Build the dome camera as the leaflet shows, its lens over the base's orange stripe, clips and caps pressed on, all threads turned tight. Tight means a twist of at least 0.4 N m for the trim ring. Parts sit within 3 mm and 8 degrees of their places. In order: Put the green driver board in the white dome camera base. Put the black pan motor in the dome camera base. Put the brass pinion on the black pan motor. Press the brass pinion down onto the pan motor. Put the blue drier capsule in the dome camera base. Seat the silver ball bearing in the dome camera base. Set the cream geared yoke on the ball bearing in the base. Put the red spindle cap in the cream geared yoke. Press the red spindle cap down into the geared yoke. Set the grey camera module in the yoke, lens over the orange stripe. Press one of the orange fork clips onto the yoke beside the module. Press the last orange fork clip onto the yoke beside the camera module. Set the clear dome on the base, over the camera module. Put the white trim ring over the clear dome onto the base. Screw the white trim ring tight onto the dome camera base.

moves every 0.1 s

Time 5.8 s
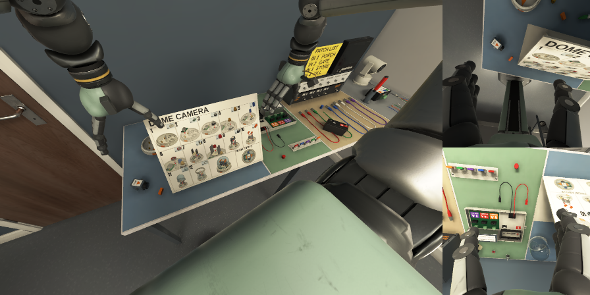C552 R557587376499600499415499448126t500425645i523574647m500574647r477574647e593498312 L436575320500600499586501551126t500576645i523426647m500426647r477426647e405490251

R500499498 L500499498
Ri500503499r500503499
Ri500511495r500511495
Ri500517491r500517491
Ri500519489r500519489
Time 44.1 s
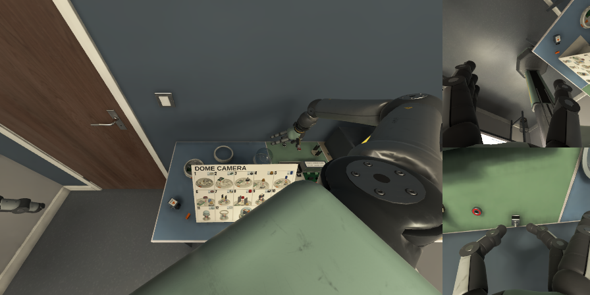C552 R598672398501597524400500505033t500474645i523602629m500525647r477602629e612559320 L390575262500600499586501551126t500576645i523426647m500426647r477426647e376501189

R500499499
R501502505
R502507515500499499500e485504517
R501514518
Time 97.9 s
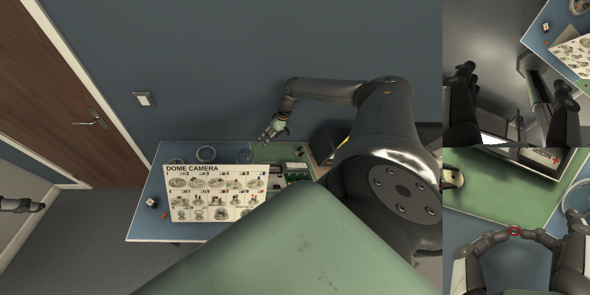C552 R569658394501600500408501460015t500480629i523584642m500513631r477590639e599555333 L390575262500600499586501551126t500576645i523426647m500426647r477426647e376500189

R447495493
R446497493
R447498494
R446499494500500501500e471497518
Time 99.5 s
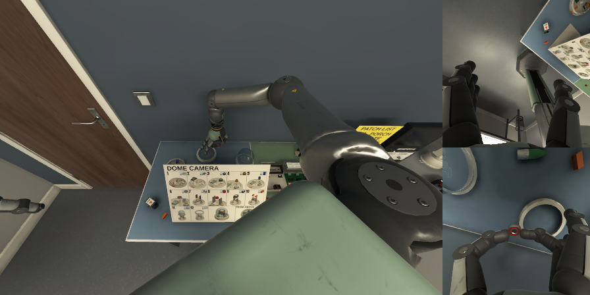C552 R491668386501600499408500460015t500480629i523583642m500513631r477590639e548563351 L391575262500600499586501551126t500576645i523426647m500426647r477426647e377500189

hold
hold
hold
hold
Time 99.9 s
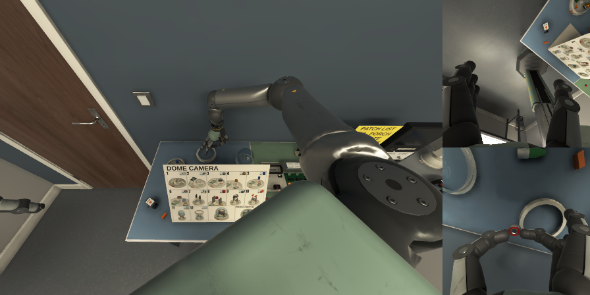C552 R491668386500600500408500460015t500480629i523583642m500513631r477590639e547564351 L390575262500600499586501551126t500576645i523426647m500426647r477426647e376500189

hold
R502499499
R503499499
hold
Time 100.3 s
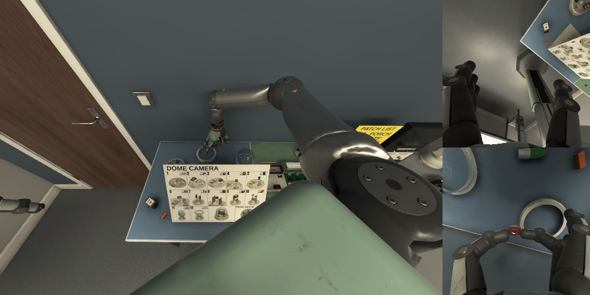C552 R491668386500600500408500460015t500480629i523583642m500513631r477590639e548564351 L390575262500600499586501551126t500576645i523426647m500426647r477426647e376500189

hold
hold
B501502505
B506509519
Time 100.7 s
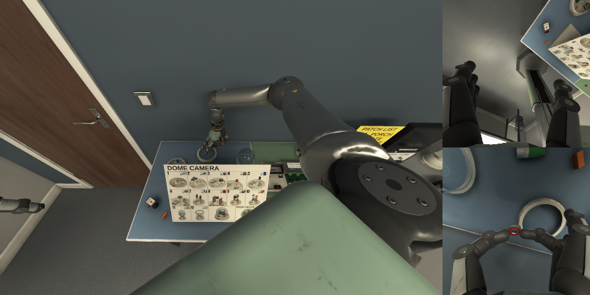C552 R491669386500600500408500460015t500480629i523583642m500513631r477590639e548564351 L390575262500600499586501551126t500576645i523426647m500426647r477426647e376500190

B511518535
B514523543
B512522539
R497498498501500499500 B508513524
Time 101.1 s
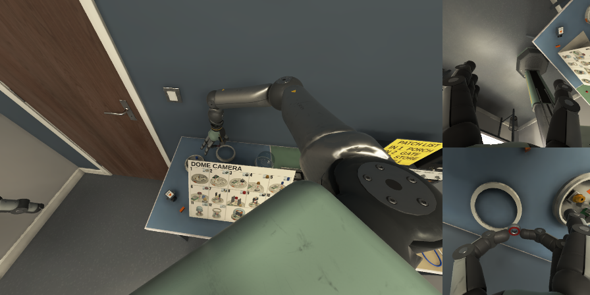C552 R492669386501600500408501460015t500480629i523583642m500513631r477590639e552564350 L391576262501600499586500552126t500576645i523426647m500426647r477426647e379500190

hold
R511499500
hold
hold
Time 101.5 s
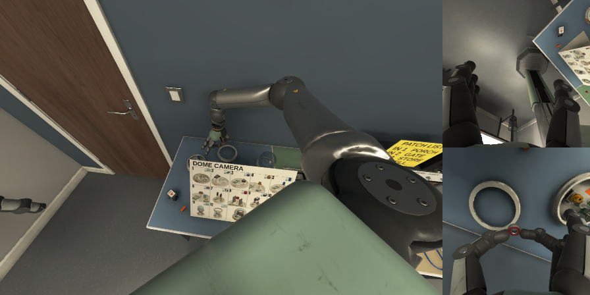C552 R491669386500600500408500460015t500480629i523583642m500513631r477590639e546564351 L391574262499600499586502551126t500576645i523426647m500426647r477426647e375500189

hold
hold
hold
hold
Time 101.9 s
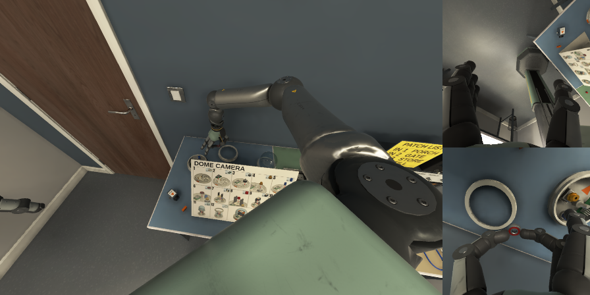C552 R491669386501600500408501460015t500480629i523583642m500513631r477590639e548564351 L391575262500600499586500552126t500576645i523426647m500426647r477426647e378500189

hold
hold
R488499492500482500500
R474498483500463500500
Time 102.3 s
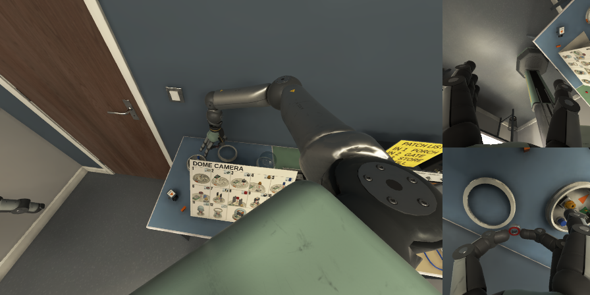C552 R487669383500600500417500444015t500480629i523583642m500513631r477590639e545563351 L390575262500600499586501551126t500576645i523426647m500426647r477426647e376500189

R467498479500456500500
R467498479499454500500
R468499479499454500500e469492498
R470499479500454500500e469490497
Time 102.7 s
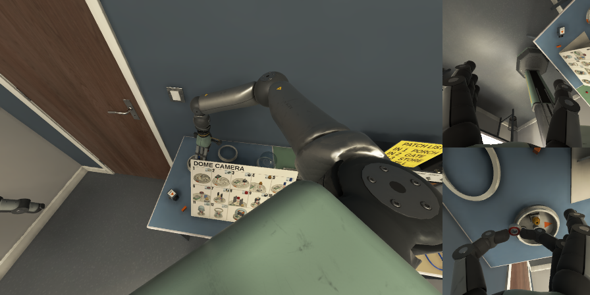C552 R473668375500600500473500404015t500480629i523583642m500513631r477590639e535560351 L390575262500600499586501551126t500576645i523426647m500426647r477426647e377500189

R470501479499454500500
R470504481499455500500
R478514485500465500500
R487522491500477501500
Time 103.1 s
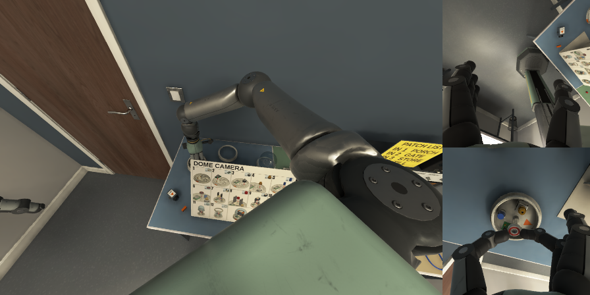C552 R462673367501600500531500405015t500480629i523583642m500513631r477590639e523559349 L391575262500600499586501551126t500576645i523426647m500426647r477426647e377500189

R496516496500488501500
hold
R502499499500500500500
R502499499 L502499499
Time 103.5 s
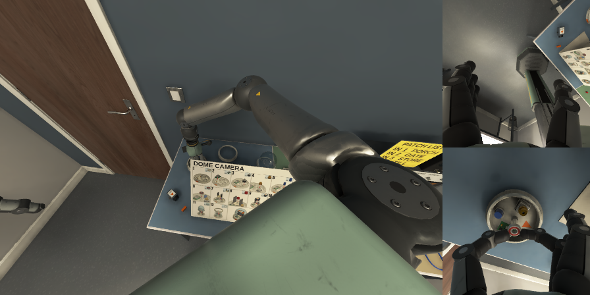C552 R461676367500600500538500407015t500480629i523583642m500513631r477590639e520561348 L390575262500600499586501551126t500576645i523426647m500426647r477426647e377500189

hold
hold
hold
hold
R501499499
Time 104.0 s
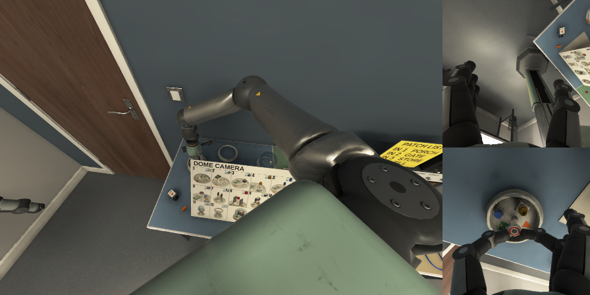C552 R461676367500600500537499407015t500480629i523583642m500513631r477590639e520561348 L390575262500600499586501551126t500576645i523426647m500426647r477426647e377500189

hold
hold
R500501500499500503500
R499503500497499508500
R500504499496498511500
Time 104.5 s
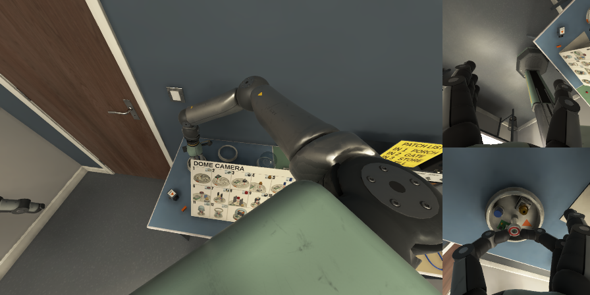C552 R461677367495600497538500407015t500480629i523583642m500513631r477590639e524562349 L390575262500600499586501551126t500576645i523426647m500426647r477426647e377500189

R501504499497499508500
R502503500
R501503500500500501500
R500503499
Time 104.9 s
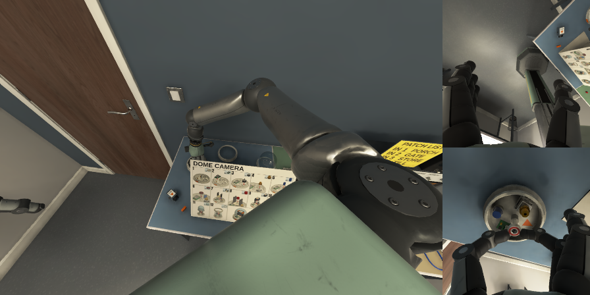C552 R460678367488599495539500408015t500480629i523583642m500513631r477590639e527564349 L390575262500600499586501551126t500576645i523426647m500426647r477426647e376500189

R500502499
R501499499
hold
hold
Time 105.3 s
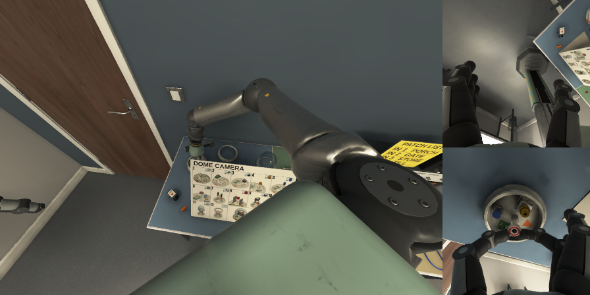C552 R460678367488599495539500408015t500480629i523583642m500513631r477590639e528564349 L390575262500600499586501551126t500576645i523426647m500426647r477426647e377500189

R500499499
hold
hold
R500501499
R500502499t500504498i500498501r500501499
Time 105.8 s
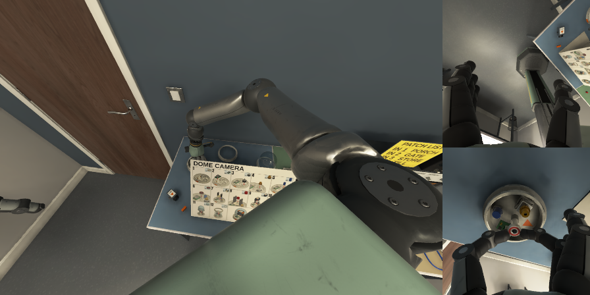C552 R460679367488599495539500408015t500480629i523583642m500513631r477590639e527564349 L390575262500600499586501551126t500576645i523426647m500426647r477426647e376500189

R500505499m500494498
R500508499t500505497i500497502m500493497r500499500
R501509499t500506497i500497502m500491496
R502510499t500507497m500488495
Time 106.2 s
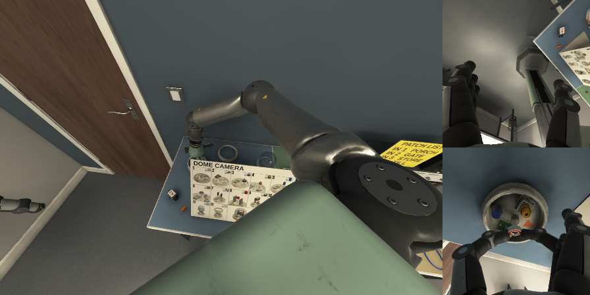C552 R459680367487599495539500408015t500481628i523580644m500514630r477585642e527566349 L390575262500600499586501551126t500576645i523426647m500426647r477426647e376500190

R503508499t500508497i500498501m500486494
Rt500509496m500483491
Rt500511495m500481490
Ri500499500m500480490
Rt500514494m500477487
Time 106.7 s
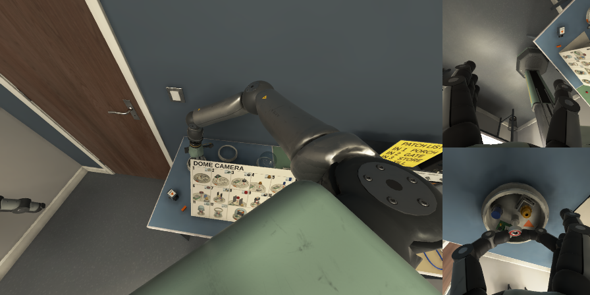C552 R459680367487599495539501408015t500481627i523578645m500514630r477584643e526566349 L390575262500600499586501551126t500576645i523426647m500426647r477426647e376500190

R504509499t500518490m500471480
R504512499m500470479
hold
Rr500505497
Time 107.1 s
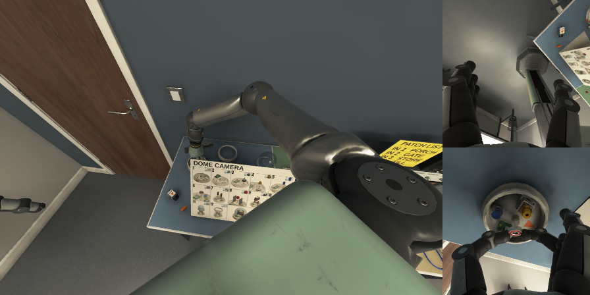C552 R459681368487599496539501408016t500481627i523578645m500515629r477584643e526566350 L390575262500600499586501551126t500576645i523426647m500426647r477426647e376500190

hold
hold
R504514499t500520489m500468476
R504517499m500467475
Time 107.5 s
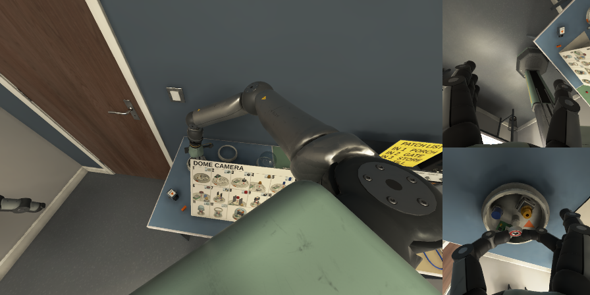C552 R459681368487599496539501408016t500482626i523578645m500515629r477589640e526566350 L390575262500600499586501551126t500576645i523426647m500426647r477426647e376500191

R504520498t500520489
R504523498m500466476
R505525498
R505527498m500466479
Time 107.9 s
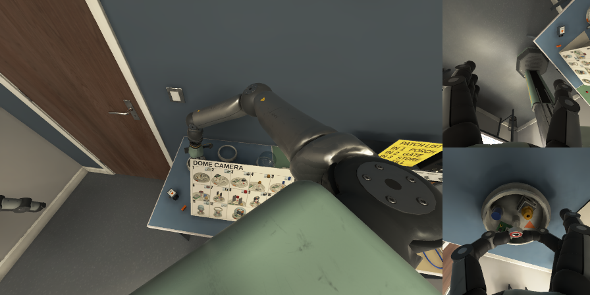C552 R458682369487599496538502408017t500482624i523578645m500517626r477589640e525567350 L390575263500600499586501551126t500576645i523426647m500426647r477426647e376500192

hold
hold
hold
R505519498t500510497m500480493
R505513497t500500501m500497501
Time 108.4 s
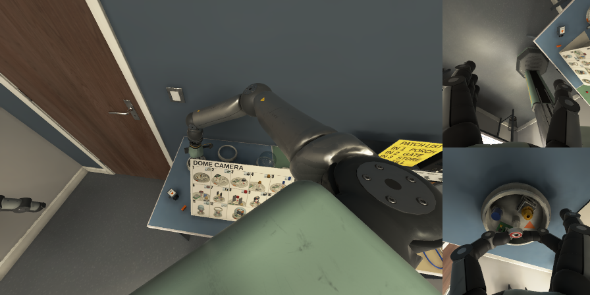C552 R458682369487599496539501408017t500481624i523578645m500516626r477589640e525567350 L390575263500600499586501551126t500576645i523426647m500426647r477426647e376500191

R505508498t500499500m500499501
R505503498m500500501
R503498498t500499500
hold
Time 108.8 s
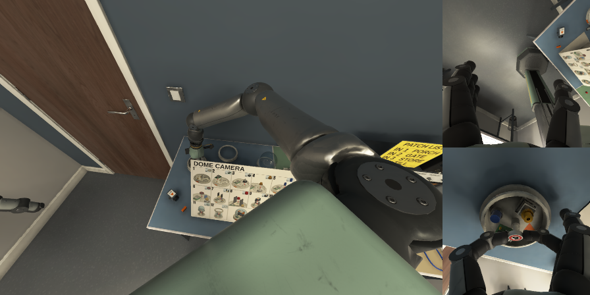C552 R460682366488599495539500408019t500480624i523578645m500517627r477589640e527567348 L390575262500600499586501551126t500576645i523426647m500426647r477426647e377500188

hold
hold
hold
Rt500501499
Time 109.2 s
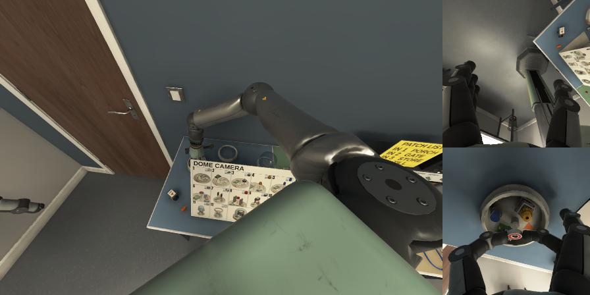C552 R460682367488599495539500408020t500479624i523578645m500516627r477589640e527567349 L390575262500600499586501551126t500576645i523426647m500426647r477426647e377500189

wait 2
Rt500501499
hold
R502500500m500501500
hold
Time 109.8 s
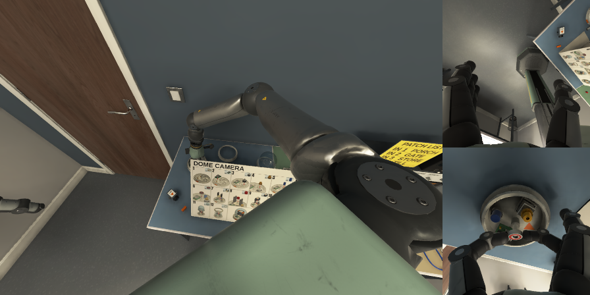C552 R460682367488599495539500408020t500479623i523578645m500517627r477589640e527567349 L390575262500600499586501551126t500576645i523426647m500426647r477426647e377500189

Rt500501500
hold
Rm500499500
Rt500501500
R502498499500500498500
R502495499502500495500
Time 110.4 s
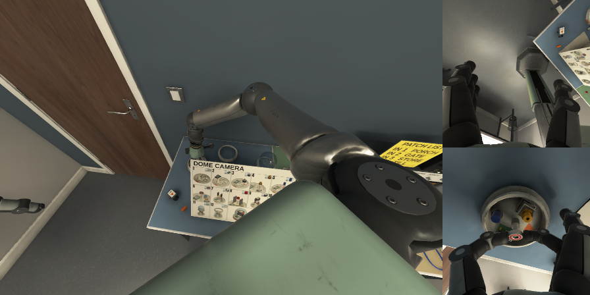C552 R460682367490599495539499408019t500480624i523578645m500517627r477589640e526567348 L390575262500600499586501551126t500576645i523426647m500426647r477426647e377500189

R501493498503500493500
R501492498503500492500m500499499
R501493499503500494500
R501496499t500500501i500505498m500501500r500502498
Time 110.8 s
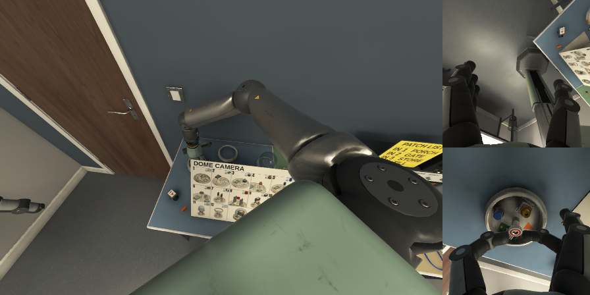C552 R461679367499600500539500408018t500480624i523578645m500516626r477589640e520564347 L390575262500600499586501551126t500576645i523426647m500426647r477426647e377500189

Rt500498503i500514492m500503503r500506495
Rt500497504i500517491m500505503r500509493
Rt500497504i500516490m500504503r500509493
Rt500503503i500514490m500499502r500513489
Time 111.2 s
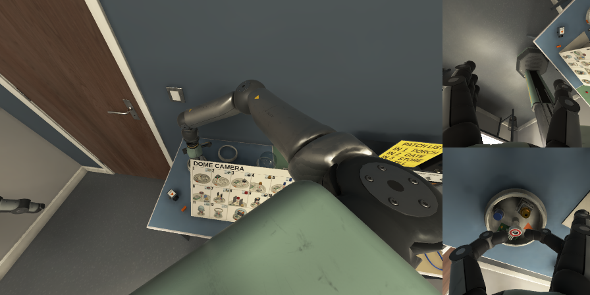C552 R461679367499600500539500408025t500478627i523596635m500520629r477592638e520564347 L390575262500600499586501551126t500576645i523426647m500426647r477426647e377500189

Rt500506502m500497502
Rm500496501
Rm500495500
Rt500499500m500495500
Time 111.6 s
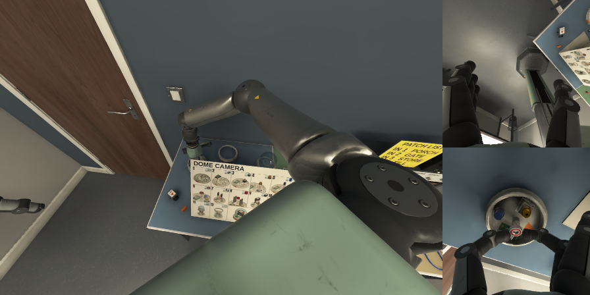C552 R461679367499600500539500408016t500482629i523602630m500516630r477598633e520564347 L390575262500600499586501551126t500576645i523426647m500426647r477426647e377500189

Rm500495500
Rm500498500
Rt500502499m500498499r500504497
Rt500504498i500496503m500496497r500501499
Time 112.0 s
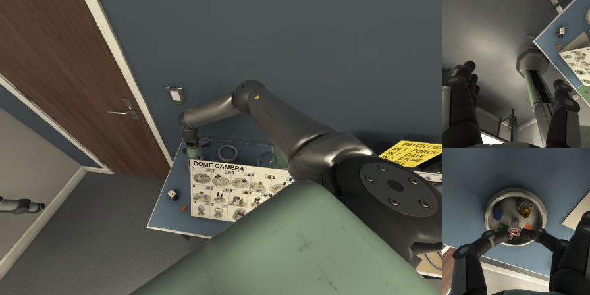C552 R461679367499600500539500408015t500481629i523602630m500514631r477599632e520564347 L390575262500600499586501551126t500576645i523426647m500426647r477426647e377500189

Ri500493506r500497502
Rt500504498m500495497r500494505
Ri500494505r500494505
Ri500495504r500493505
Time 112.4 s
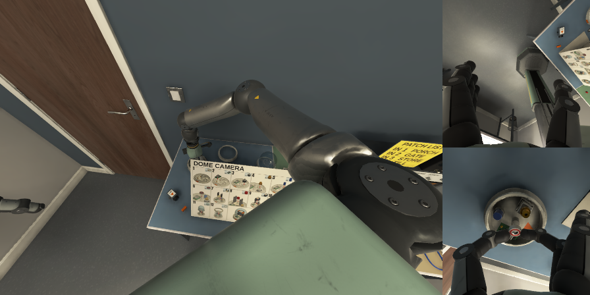C552 R461679367499600500539500408015t500481629i523595636m500514630r477594636e520564347 L390575262500600499586501551126t500576645i523426647m500426647r477426647e377500189

Ri500496503r500496503
hold
R501500499t500506497i500498501m500492496r500498501
R501501499t500507497i500498501m500490495r500499501
R501503499i500497502r500498501
R501506499i500495503r500497502
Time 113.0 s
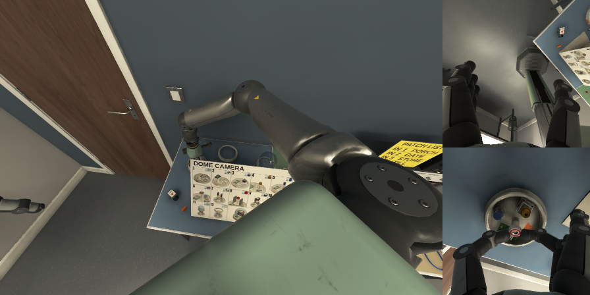C552 R461679367499600500539500408015t500481629i523590639m500514630r477590639e520565347 L390575262500600499586501551126t500576645i523426647m500426647r477426647e377500189

R501508499i500494504r500497502
R502510499t500508497i500496502m500489495r500497502
R502510499t500509496i500497502m500486494
Rt500511495m500483492r500499500
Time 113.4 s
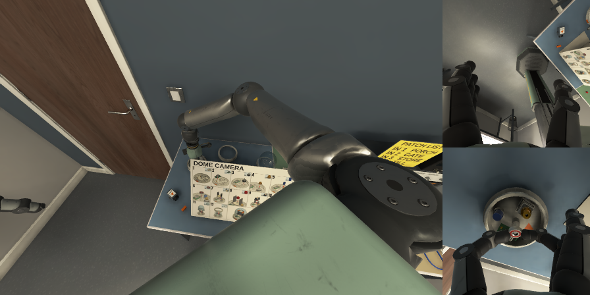C552 R460681367499600500539500408016t500482628i523585642m500515629r477587641e519566348 L390575262500600499586501551126t500576645i523426647m500426647r477426647e376500190

Rt500513494i500498501m500480490
Rt500514494i500499500m500479489r500499500
Rt500514493r500496502
R502509499t500517490i500499500m500473483r500495502
R502512499t500518490i500497501m500472482r500495502
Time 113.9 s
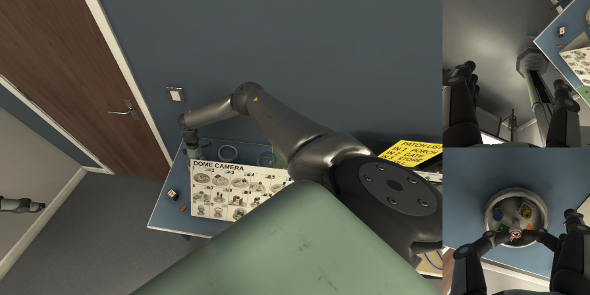C552 R460681368499600500539500408016t500482628i523583643m500516629r477583643e519566347 L390575262500600499586501551126t500576645i523426647m500426647r477426647e376500190

R503515498i500496502r500496502
R503517498i500496502r500497501
R503520498
R503521498
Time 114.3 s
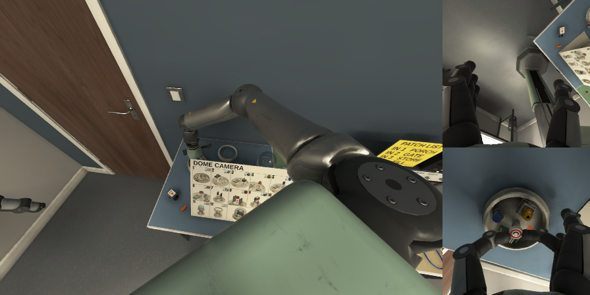C552 R460683368499600500539501408016t500482627i523579645m500516629r477578645e518567347 L390575262500600499586501551126t500576645i523426647m500426647r477426647e376500191

R503517498
hold
hold
hold
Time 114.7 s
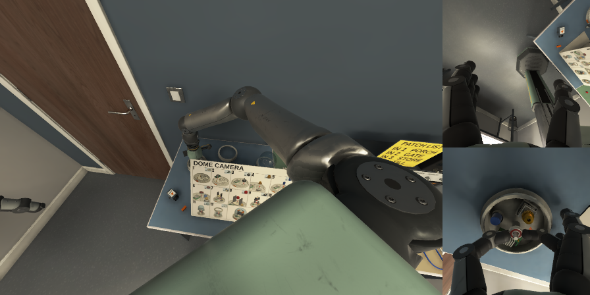C552 R460685368499600500539501408016t500482627i523579645m500516629r477578645e517568347 L390575262500600499586501551126t500576645i523426647m500426647r477426647e376500190

hold
R503513498t500521488i500499500m500468478
R503516498m500467477
R503515498
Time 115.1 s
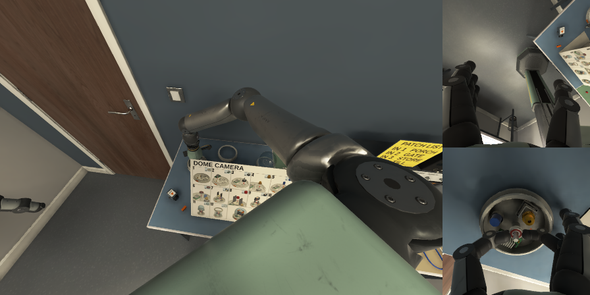C552 R460685368499600500539501408016t500482627i523577645m500516629r477578645e517569347 L390575262500600499586501551126t500576645i523426647m500426647r477426647e376500190

hold
hold
R503507498t500516491m500473484
R503502498t500506497m500489496
R503502498t500500499m500499500
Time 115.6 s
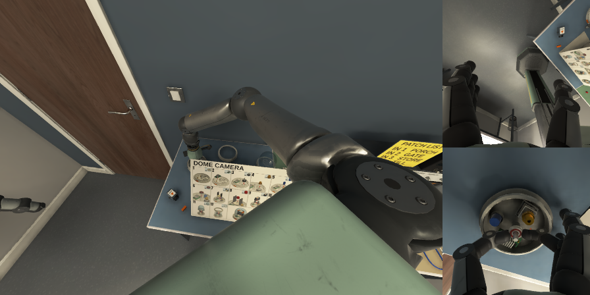C552 R460685368499600500539500408016t500482627i523577645m500516629r477578645e518569347 L390575262500600499586501551126t500576645i523426647m500426647r477426647e376500190

Rt500499500m500501500
Rt500499500
R502501498t500498500m500501500
Rt500496500i500502499m500503500r500502499
